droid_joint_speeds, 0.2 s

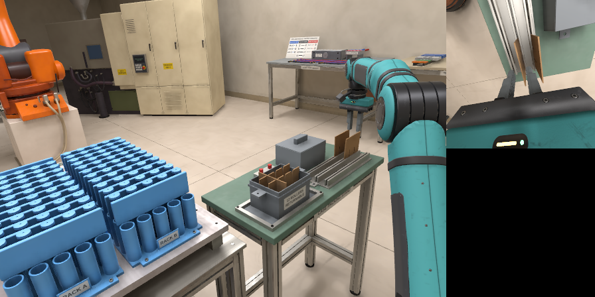R joints 76 30 65 0 86 37, 273 -861 119, -1 0 -100, 92 -39 -1, 24. Camera 211 358 536, 43 -82 -38, -90 -44 -8

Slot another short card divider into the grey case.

[0.00, 0.00, 0.04, 0.00, -0.04, 0.00, 0.78]
